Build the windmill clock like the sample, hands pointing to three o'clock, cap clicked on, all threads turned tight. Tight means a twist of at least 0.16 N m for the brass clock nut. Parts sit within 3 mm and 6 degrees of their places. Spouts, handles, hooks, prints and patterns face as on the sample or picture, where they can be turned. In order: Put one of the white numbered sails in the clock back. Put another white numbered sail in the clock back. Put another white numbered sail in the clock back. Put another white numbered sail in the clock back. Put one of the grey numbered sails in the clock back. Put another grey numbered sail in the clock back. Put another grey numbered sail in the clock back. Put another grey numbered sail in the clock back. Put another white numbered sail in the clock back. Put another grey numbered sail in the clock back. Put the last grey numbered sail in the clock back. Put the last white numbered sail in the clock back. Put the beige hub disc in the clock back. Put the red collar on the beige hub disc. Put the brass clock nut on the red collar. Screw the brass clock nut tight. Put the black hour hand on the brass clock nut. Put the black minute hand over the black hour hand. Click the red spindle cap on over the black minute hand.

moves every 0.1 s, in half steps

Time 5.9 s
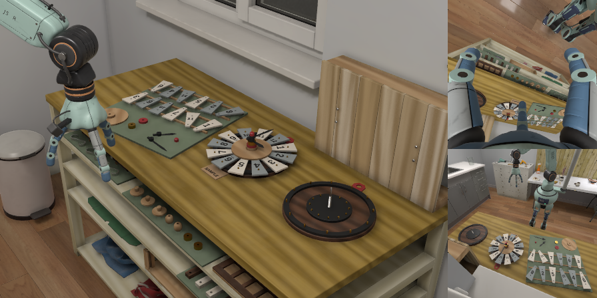C531 R425669519500600500443500582142t500418647i571541647m429541647e350569540

hold
R502492500
R502476502e500478498
R502462502500500498500e502456496
R506458502e504444494
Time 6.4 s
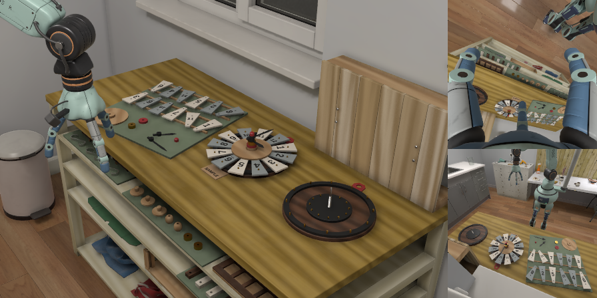C531 R425664519501600500443500582142t500418647i571541647m429541647e349565540

R504472502e506456494
R496486498500500502500e504474496
hold
R492502496
R496500498
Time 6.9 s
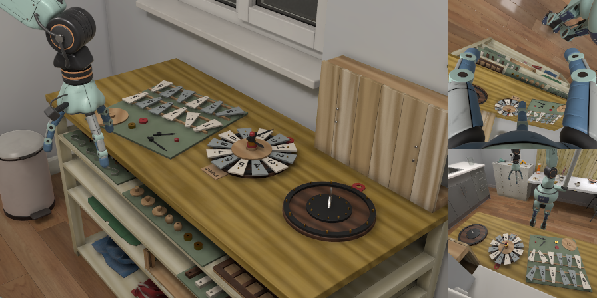C531 R425660519500600500443500582142t500418647i571541647m429541647e350558539

hold
hold
B503500500
B511502501
B524504502
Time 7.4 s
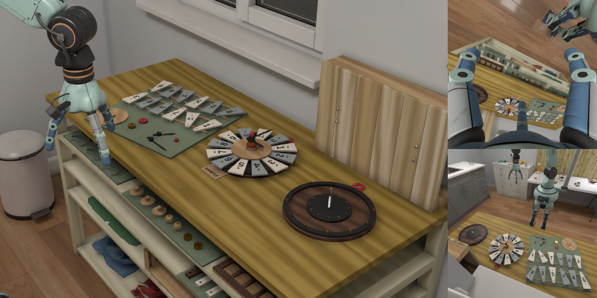C531 R427660521500600501443500582142t500418647i571541647m429541647e351559540

B536505503
B546506504
B554508504
B560509505
B562509505
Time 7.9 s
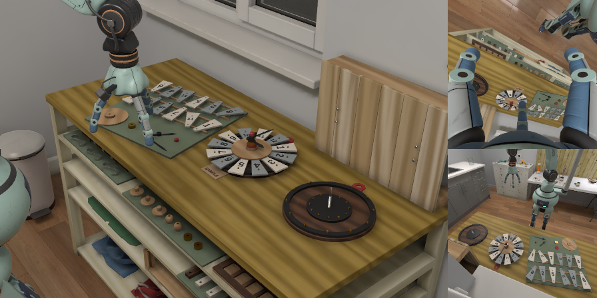C531 R448660543500600500442500581142t500418647i571541647m429541647e370559558

B563509505
B560508505
B556508504
B548507504
R496498498500500500500 B539506503
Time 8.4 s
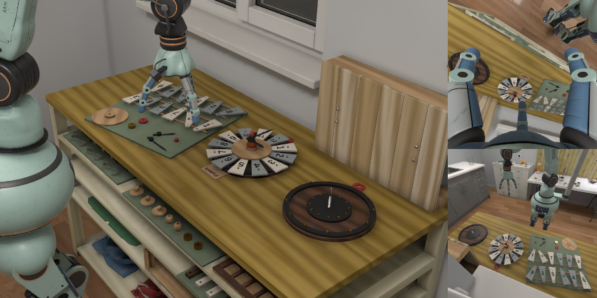C531 R471660566500600500440500580142t500418647i571541647m429541647e393559581

B528504502
B516502501
hold
hold
hold
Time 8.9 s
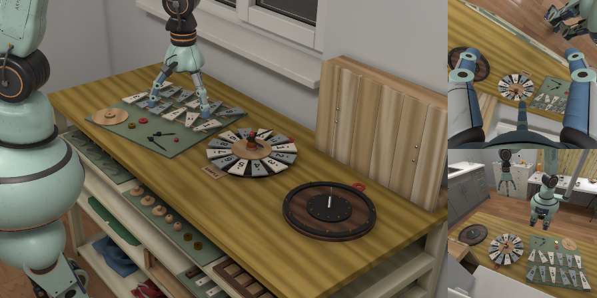C531 R475660570500600500440500580142t500418647i571541647m429541647e399559587

hold
hold
hold
hold
R497504514500504500500t500503500i497498500m503498500
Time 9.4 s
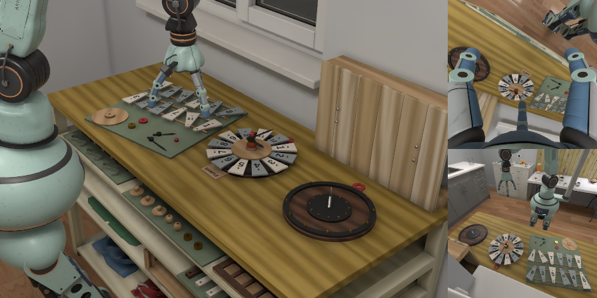C531 R475660570500600500440500580142t500418647i571541647m429541647e399559587

R497508532502508498500t500512500i490494500m510494500
R494520558504514498500i490494500m510494500
R489530580504520496500t500510500i491495500m509495500
R486534592506524496500t500507499i491495499m509495499
R486536596506524496500t500506500i491495500m509495500
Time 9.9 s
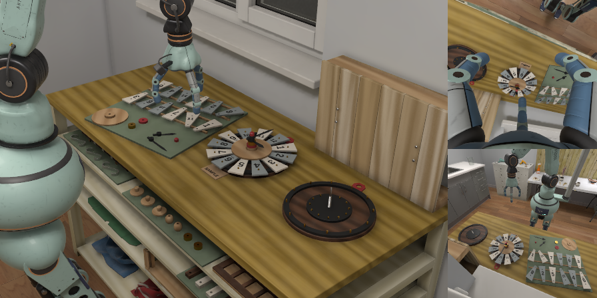C531 R472667590503600503455498589115t500433647i556532647m444532647e397558590

R488538598506524496500t500505500i490495500m509495500
R488538598508526496500t500506500i491495500m509495500
R486538598508526498500t500507500i496498500m504498500
R486538598508524498500t500508500i496498500m504498500
R488538598508524498500t500501500i499499500m501499500
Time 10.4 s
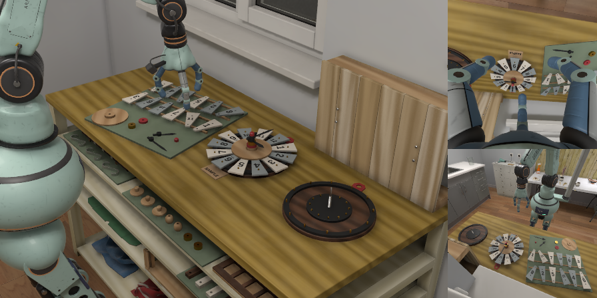C531 R469677617507600507477494597095t500443647i547528647m452528647e400559596

R486538598510524498500t500505500i486492499m514492499
R486538598510524498500t500501500i499499500m501499500
R488538598508524498500t500504500
R488538600510526498500
R488538600510526498500t500502500
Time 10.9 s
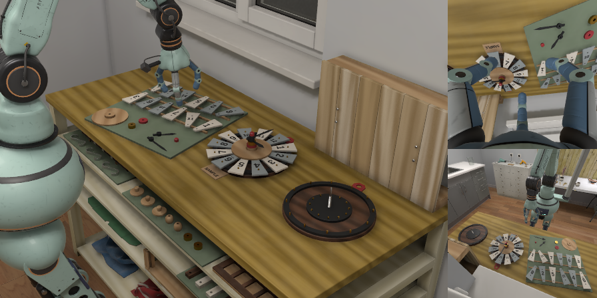C531 R466688644510599512501487599089t500446647i545526647m455526647e406563606

R488538596510524498500
R488538596510524498500
R488538598510524500500
R488540598510524500500
R488540598510524500500
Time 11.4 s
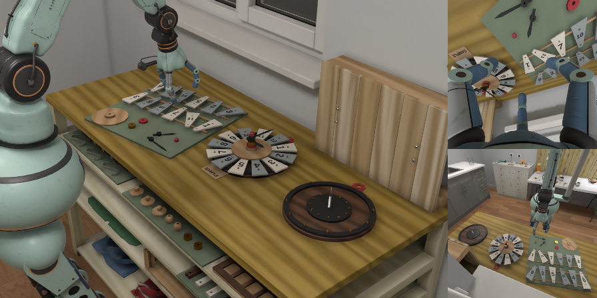C531 R463699670515597517523480595090t500447647i546526647m454526647e411570620

R488538600510524500500
R488538600510524500500
R488538598512524500500
R486538598512524500500
R486538598512524500500
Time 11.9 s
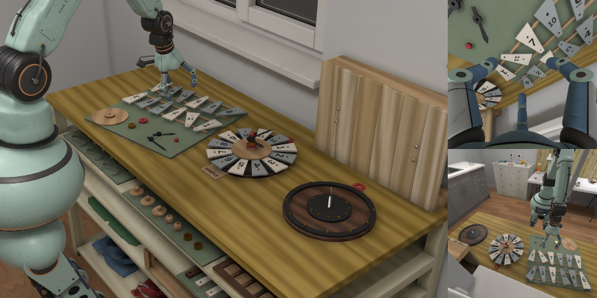C531 R459709697518596522544472585090t500447647i546526647m454526647e414581637

R488540598510524500500
R488542596510522500500
R489548586510520502500
R491554570510516502500
R496550542506510500500
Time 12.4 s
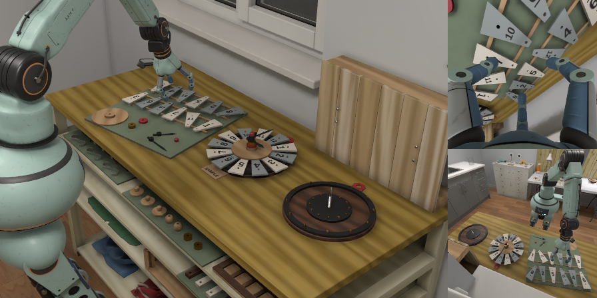C531 R457720719521594525559467574090t500447647i546526647m454526647e414597653

R499538516
R500520502
R500506498502500500500
hold
hold
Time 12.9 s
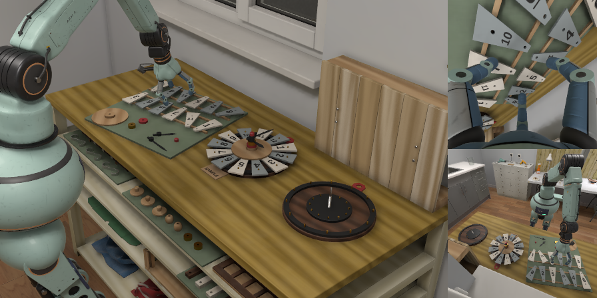C531 R456726721522594526560466572090t500447647i546526647m454526647e415601655

R502518500
R502532500500502500500
R502536500
R500528502
R500522500
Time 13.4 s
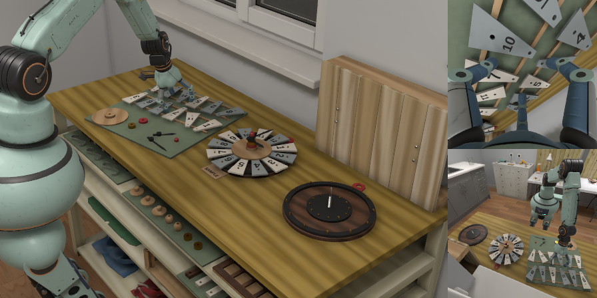C531 R457733721522594526561466572090t500447647i546526647m454526647e416606658

R500514500
R496508496
R492502490
R485500481498500502500
R477502473496500504500
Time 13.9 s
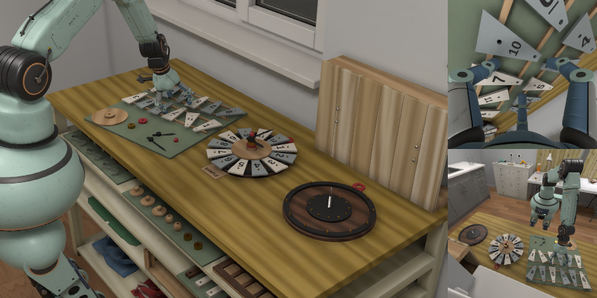C531 R455734719521594526561466572088t500450647i546526647m454526647e416605658

R471504465494500504500
R468504461494500504500t500496500
R468504459494500504500t500495500
R468504459494500506500t500494500
R469504463t500493500
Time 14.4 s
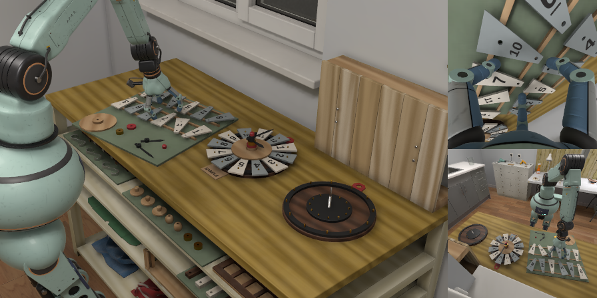C531 R446735708517596521562473574087t500450646i546526647m454526647e414601656

R473504467496500504500t500492500
R481502477t500492500
R488502488498500502500
hold
R498500498
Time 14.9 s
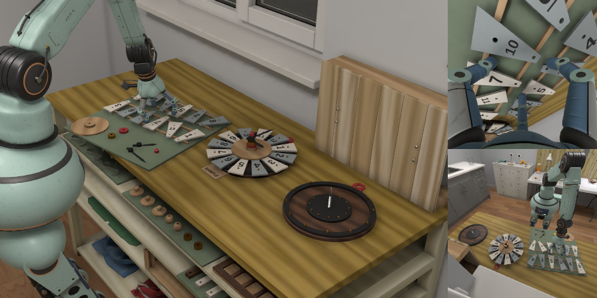C531 R442736703516597519563475574091t500445647i546526647m454526647e413599655

hold
Rt500498500
Rt500504500i495497500m505497500
R500490500t500512500i490494500m510494500
R500478500i490494500m510494500
R500468500t500512500i490494500m510494500
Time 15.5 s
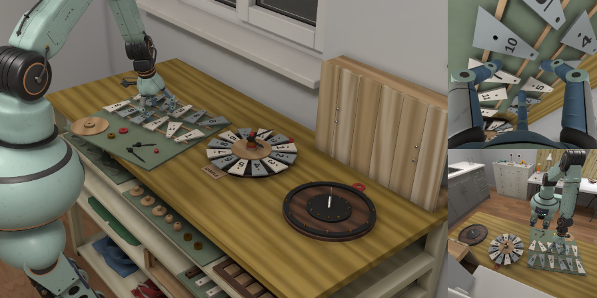C531 R442732703516597519563475574071t500455647i537521647m463521647e413597654

R498464506500502502500t500512500i490495500m510495500
R491460532498516506500t500510500i495497500m505498500
R484458561498532510500t500505500i495497500m505497500
R477474583495544514500i497498499m503498499
R472496593495550516500t500505499i492495498m508495498
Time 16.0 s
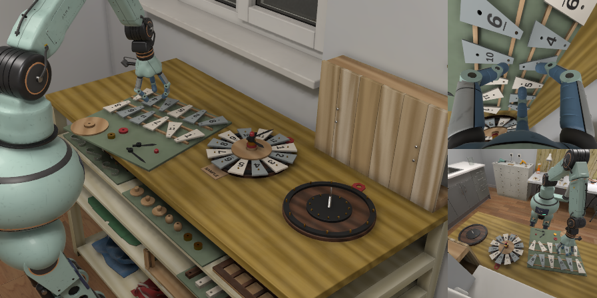C531 R439724714512598514578482560053t500465647i529517647m470517647e408595656

R472508599495552516500t500503499i497498499m503498499
R472508601495554514500t500501500i501501500m499500500
R472508601493554514500m497502501
R472512597494552512500i503502501
R476522589494548510500
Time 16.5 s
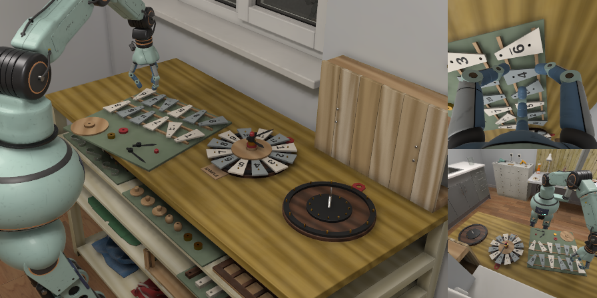C531 R430727744503600502599497510050t500467646i528517646m472516646e404618670

R479532577496540508500
R488536550498526504500
R495532522500510500500
R500518506
R502506502502500500500
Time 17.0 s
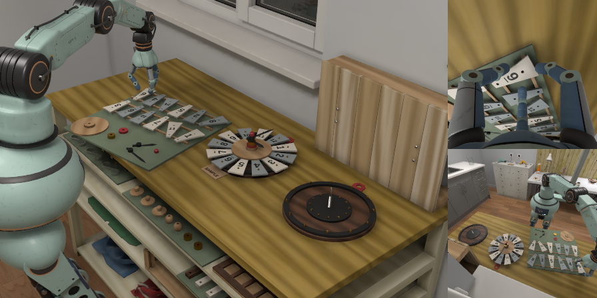C531 R428734752500600499600500493050t500467646i529517647m471516646e402641676

hold
hold
R500502502
R500506504
R500512502
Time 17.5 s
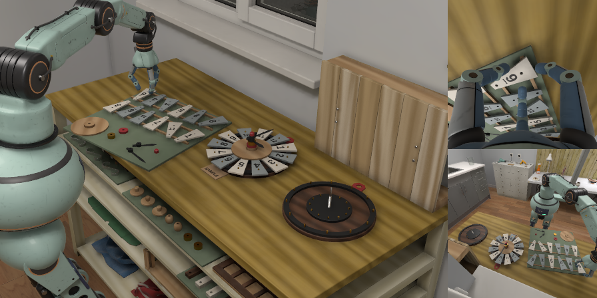C531 R428735753500600500600500493050t500467646i529517647m471516647e402642676

R500516500
R500516500
R502516500
R500512500
R500508500
